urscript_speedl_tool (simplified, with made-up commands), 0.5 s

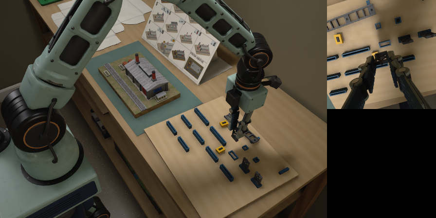R 203 730 601, 0 100 1, 48 0 -88, 25. Base. Camera 871, -2 73 68, 100 2 0

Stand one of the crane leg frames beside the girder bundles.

speedl(in_tool([-0.028, -0.208, -0.036, 0.00, -0.01, -0.03]), a=5)
rq_move(255)
set_base([0.000, 0.000, 0.000])
